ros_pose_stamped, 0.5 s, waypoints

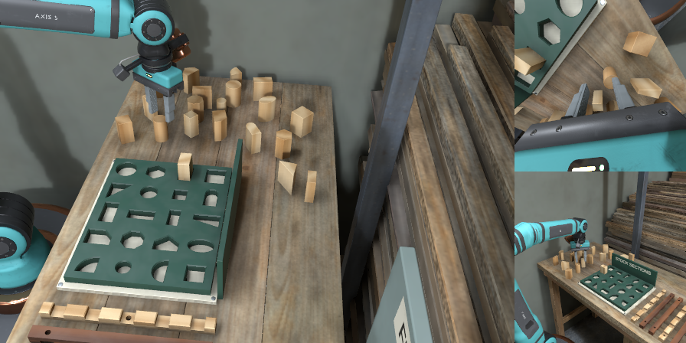R 471 106 96, 0 -1 -100, -82 57 -1, 43. Camera 695 -863 791, 0 75 -67, 100 3 4
pose: {position: {x: 0.4711, y: 0.1064, z: 0.0955}, orientation: {x: 0.461, y: -0.887, z: 0.004, w: 0.000}}
gripper: {position: 0.0429}

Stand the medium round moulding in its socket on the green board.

pose: {position: {x: 0.4599, y: 0.1275, z: 0.0816}, orientation: {x: 0.422, y: -0.907, z: -0.002, w: -0.001}}
